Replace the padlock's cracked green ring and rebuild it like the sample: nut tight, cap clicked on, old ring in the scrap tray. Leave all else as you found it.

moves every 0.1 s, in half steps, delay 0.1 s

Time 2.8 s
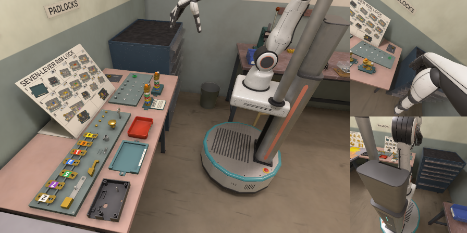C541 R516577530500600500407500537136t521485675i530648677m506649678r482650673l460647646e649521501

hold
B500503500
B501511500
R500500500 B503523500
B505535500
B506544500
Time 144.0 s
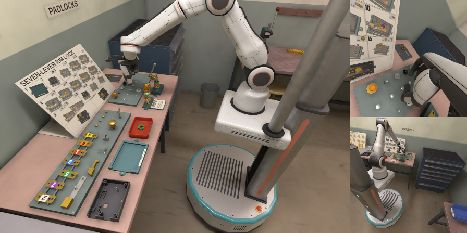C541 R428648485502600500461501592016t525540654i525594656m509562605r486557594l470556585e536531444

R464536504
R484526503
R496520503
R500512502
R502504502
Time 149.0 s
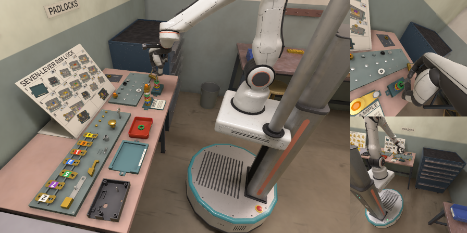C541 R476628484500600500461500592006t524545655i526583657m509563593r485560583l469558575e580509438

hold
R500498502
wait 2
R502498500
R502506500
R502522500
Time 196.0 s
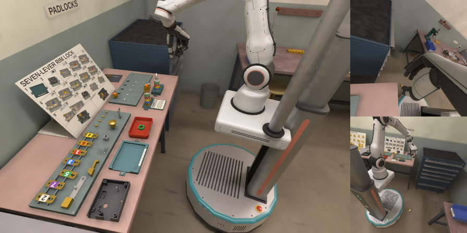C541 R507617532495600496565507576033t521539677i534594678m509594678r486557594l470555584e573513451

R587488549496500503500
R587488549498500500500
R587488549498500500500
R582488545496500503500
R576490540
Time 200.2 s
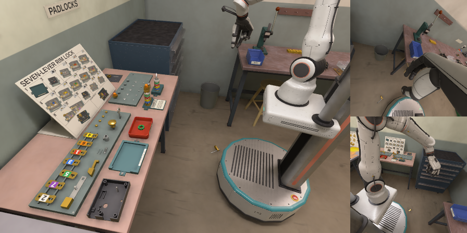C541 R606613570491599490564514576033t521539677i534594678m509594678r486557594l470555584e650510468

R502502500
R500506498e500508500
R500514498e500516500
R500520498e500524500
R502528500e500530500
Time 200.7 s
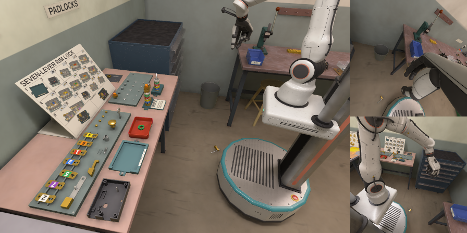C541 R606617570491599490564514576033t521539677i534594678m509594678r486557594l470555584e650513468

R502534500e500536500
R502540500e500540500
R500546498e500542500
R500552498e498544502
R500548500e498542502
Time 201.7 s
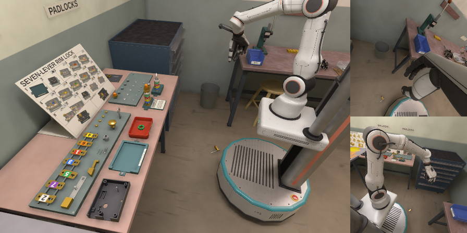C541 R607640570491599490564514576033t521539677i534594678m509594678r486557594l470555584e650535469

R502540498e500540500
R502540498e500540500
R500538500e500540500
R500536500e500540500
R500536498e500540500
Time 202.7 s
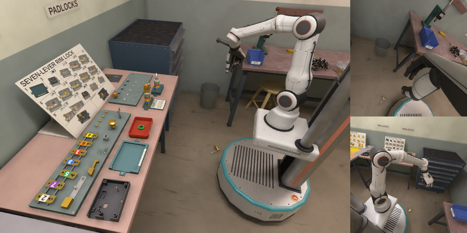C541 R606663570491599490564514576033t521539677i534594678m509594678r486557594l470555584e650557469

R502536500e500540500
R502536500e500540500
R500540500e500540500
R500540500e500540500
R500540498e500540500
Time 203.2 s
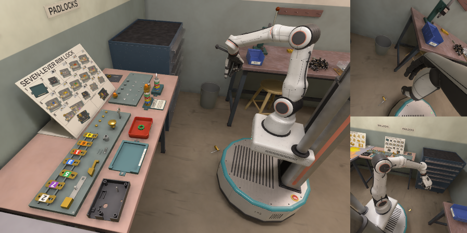C541 R606673570491599490564514576033t521539677i534594678m509594678r486557594l470555584e650568469

R502538498e502540498
R502538500e500540500
R500538500e500540500
R500540500e500540500
R500538498e500540500
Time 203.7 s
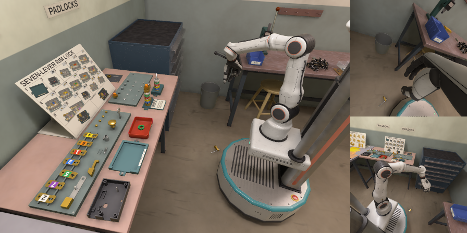C541 R606684570491599490564514576033t521539677i534594678m509594678r486557594l470555584e650579469

R502540500e500540500
R500538500e500540500
R500538500e500540500
R500538498e500540500
R502538498e500540500
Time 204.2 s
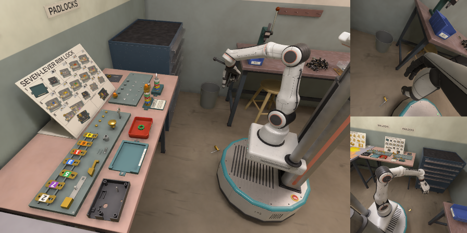C541 R606695570491599490564514576033t521539677i534594678m509594678r486557594l470555584e650590469

R502536500e502540498
R500530500e502540498
R500522500e502534498
R500514500e502522498
R500506500
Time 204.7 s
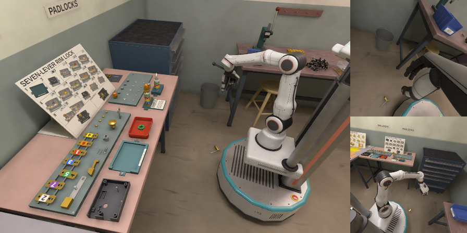C541 R607703570491599490564514576033t521539677i534594678m509594678r486557594l470555584e651600468

hold
hold
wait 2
Rt500498500i499502501
Rt500488502i498514503m499491495
Rt500470503i496533503m498474470
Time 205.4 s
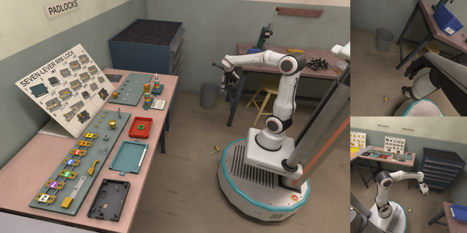C541 R606703570491599490564514576039t521535677i533599680m509591676r486557594l470555584e650600468

Rt501458500i491544498m499471447
Rt501460496i491536495m501481447
Ri493519495m501496469
Rm501498487
Rm501500492
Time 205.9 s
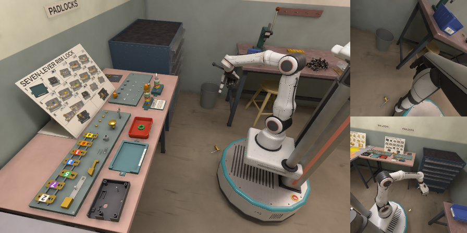C541 R606703570491599490564514576098t522485675i522648676m509561611r486557594l470555584e650600468

Rm500500493
Rt500499500
hold
hold
hold
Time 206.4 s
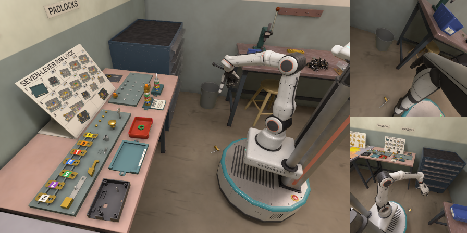C541 R606703570491599490564514576099t522484675i522648676m508561606r486557594l470555584e650600468

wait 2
R502506498498498500500t500503501i500493502
R499512496494494499500t500509501i500485502
R499518496491490497500t500513501i500482501
R499524494489488496500t499512500i499487500
R499530492485484496500t499511500i499488500
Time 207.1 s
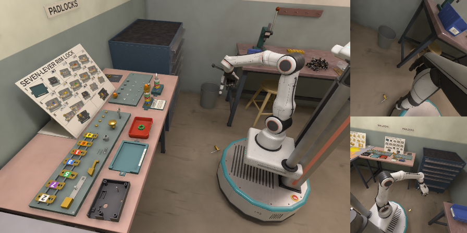C541 R607707569494598483559518579076t522498677i522628678m508561606r486557594l470555584e649600471

R496536490483482497500t500513500i500487500
R498542490479478495500t500513500i500487500
R498544488477476496500t500512500i500488500
R498544488477476498500t500511500i500488500
R500544488480474499500t500510500i500488500
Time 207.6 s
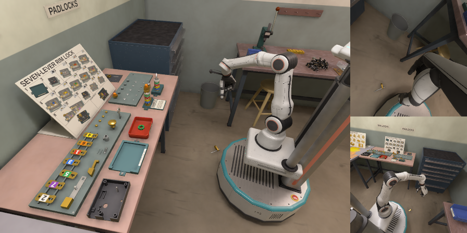C541 R606718565503593463543532585047t521517677i521608678m508561605r486557594l470555584e644603479

R500546486480474499500t500510500i500488500
R500544486478474502500t500510500i500490500
R500542488478476504500t500510500i500495500
R502542488480476503500t500511500i499496500
R502542488480474503500t500501500i500497500
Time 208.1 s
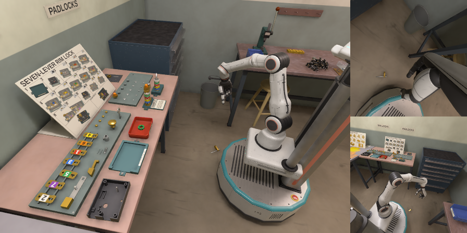C541 R607731560514583447521550584024t521533677i522596678m508561605r486557594l470555584e641608488

R502542488481474505500t501504499i501491498m500501498r500501498l500501498
R502542488481474507500t500504500i500499500m500501500r500501500l500501500
R502542488481474507500t500504499i500498499
R502544489481474509500t500508499i500493499m500500497r500500497l500500498
R504542489484474511500t500499500i499501500m500500501r500499501l500499501
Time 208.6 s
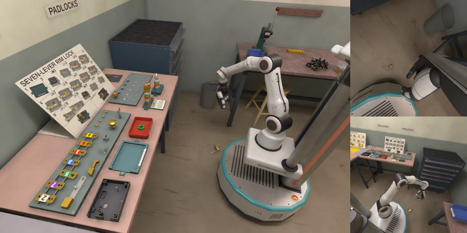C541 R608742557526573436497566575015t522539676i522590677m509562604r486558592l470556583e637614498

R506542489484474511500t500504500i500498500m499500500r500499500l501500500
R504542489484474511500t500498501i500506501m499500503r500500502l501500502
R502544489484474513500
R504544489484474515500
R507544491486474514500
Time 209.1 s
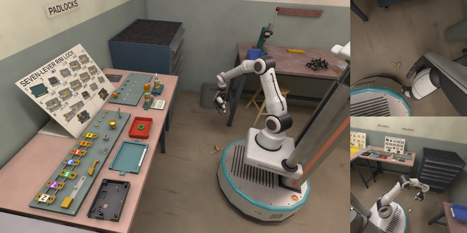C541 R609754554536565433471576558017t522539677i523593678m508562606r486557594l470556585e635621507

R507544491486474514500
R506546489486474516500
R506548489487476518500m499500500
R505546493489476520500
R507548491491476520500i501500500
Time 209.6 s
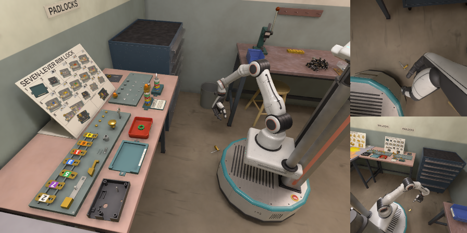C541 R611767551543562434447576537018t521539677i523594678m507562606r486557594l470556585e634631516

R507550491491476520500m499500500
R507550491491476522500
R507550491492476524500i501501500m499500500
R507552491494476523500m499500499
R505554491496478523500i501501500
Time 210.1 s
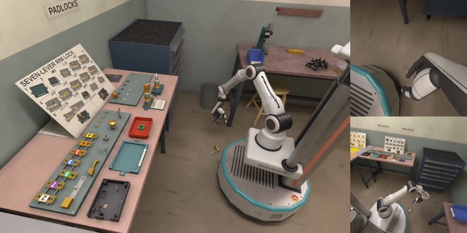C541 R613782549545565439426566515018t521539677i525594678m506562606r486557594l470556585e634641524

R507554491496478523500m499500500
R507554491496478525500
R505556491498478527500
R504558489500478526500m499500500
R504558489500480526500i501500500
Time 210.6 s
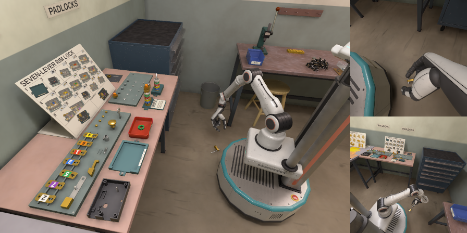C541 R614798547542573447412547495018t521539677i526594678m505562606r486557594l470556585e636653531

R504560489503480528500
R504562487503480528500m499500500
R504562489505480528500
R504562489506482527500
R504562487509482529500m499500500
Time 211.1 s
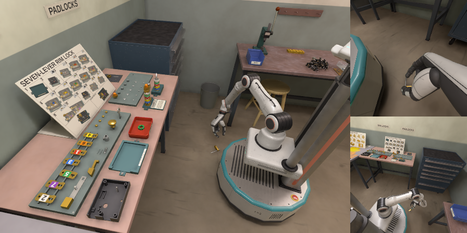C541 R614816545531584455405523478018t521539677i527594678m504562606r486557594l470556585e638667537

R504562487509482529500i500501500
R502556488508484525500
R502548488509486521500m499500500
R501538492509490517500i501500500
R501530492507492515500m498499500
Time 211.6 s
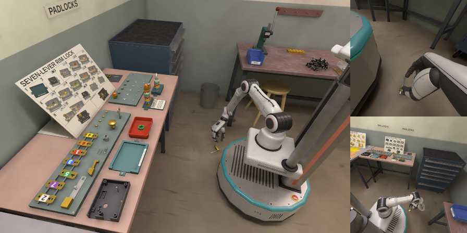C541 R614831542517592465406504465018t521539677i528594678m504562606r486557594l470556585e642678539

R501520496506496511500
R501514496503498506500
R500506498502498502500m499500500
hold
Ri500501500m499500500
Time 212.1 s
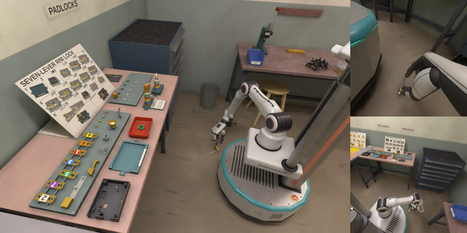C541 R614835541513594468407500463018t521539677i530594678m502561606r486557594l470556585e643681540

hold
Ri501500500m498500500
hold
hold
hold
hold
hold
hold
Rr499500500
hold
hold
hold
hold
hold
hold
Rr499500500
hold
hold
Rr499500500
Rr500500499
Rr500500499
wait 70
Rr499500500
hold
hold
hold
hold
hold
hold
hold
hold
hold
hold
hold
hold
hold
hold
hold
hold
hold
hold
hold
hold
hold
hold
Rl501500500
hold
hold
hold
hold
hold
hold
hold
hold
hold
hold
hold
hold
hold
hold
hold
hold
hold
R500510502500504500500t500504500i498502500m500501500r501500500
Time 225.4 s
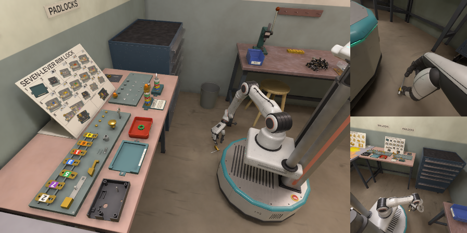C541 R614835541513594468407500463018t521539677i531594678m501561605r483557594l469556585e643681540

R501522506502510498500i498496500
R501532508503514495500t500503499i499503499r500500499l501500499
R500536510503516495500t500506498i499497498m500500497r500500497l501500497
R499540508503518495500t499500500i499500500m500501501r499500500l501500500
R500540510503518495500t500499501i499497501r500500501
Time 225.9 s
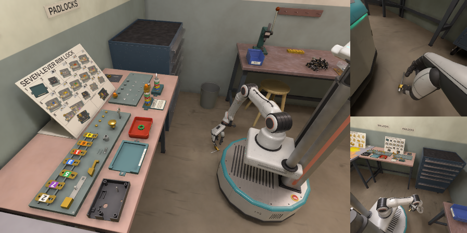C541 R614844544513594468403505475012t521545675i530595677m501561604r484557592l469556583e644688540

R501532508503514495500i499496501
R501522506504510497500t500499500i499497500
R500510502t500506499i499499499m500501499r500500499l501500499
R500502502502502500500t500499500i499501499m500501501r500501500l501500500
Rt500499501i499497500r500500501
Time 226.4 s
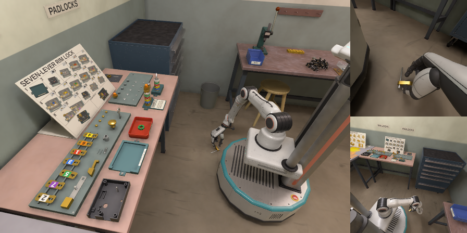C541 R614850545513594468402507483012t521546676i530596678m501562604r484557593l469556584e645692540

Rt500499500i499504500r500500501
Rt501507498i500498498m500500498r500500498l501500498
Rt501513496i500491497m500499495r500500496l501501496
Rt501513497i501489498m500499495r500500496l502501496
Rt500508498m500499495r500501496l502501496
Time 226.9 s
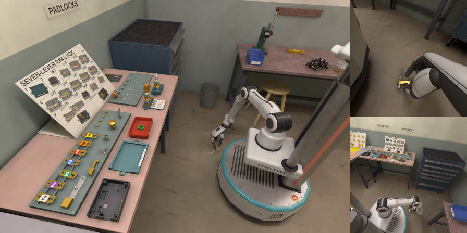C541 R614849545513594468402507483000t522555673i531589676m501561601r484557590l469556581e644692540

Rt500503499i500497499m500499495r500501496l501501497
Ri498498500m500500495r500501496l500501497
Rt499484504i495512503m499501508r500500506l501498506
R498500500i495507503l501498507
Ri496505502
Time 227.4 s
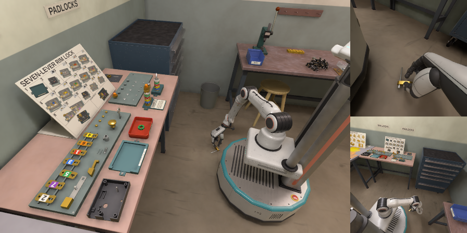C541 R614850545513594468402507483011t522546676i529596678m501560602r485557592l469555584e644692540

Ri497496500
Ri497497499
Ri497496499
hold
Ri498498499
hold
Ri498497500
Ri498500500
Rt500506499i499497499m500502500r500500498l501500498
Rt501512497i500491497m500501497r500500496l501500496
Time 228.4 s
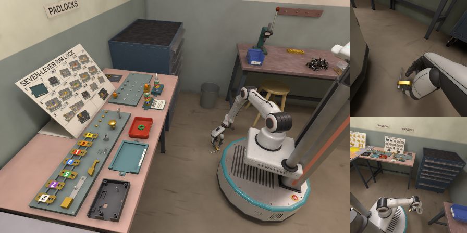C541 R614850545513594468402507483014t521544676i529597678m501560603r485557593l469556584e644692540

Rt501514496i500488497m500499495r500500496l501501496
Rm500499495r500500496l501501496
Rm500500495r500501496l501501496
Ri500497499m500500495r500501496
Rm500500496r500501496l501501497
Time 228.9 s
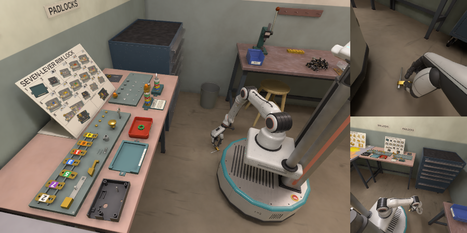C541 R614850545513594468402507483000t522557673i529586675m502560595r485558586l469557578e644692540

Ri499498500m500501497r500501496l500501497
Rt499485504i496510503m499502512r500499509l501498508
Ri496509503r500499510
Rt499486503i498505502m499500505r500500504l500499503
R500496500500492500500m499501503r500500502l501500501
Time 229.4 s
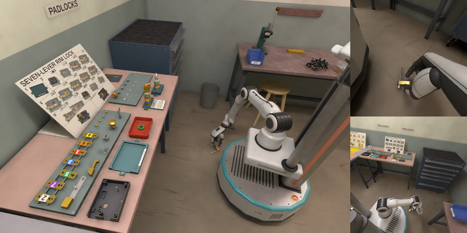C541 R614850545513594468402507483014t521543676i527597679m501559602r485557593l469556583e644692540

R500496502500484502500m499501502r500500501l501500501
R500496502500486502500m499502504
R500498500i499497499m499502502
R500498500500498500500m499502503
Rm499501502
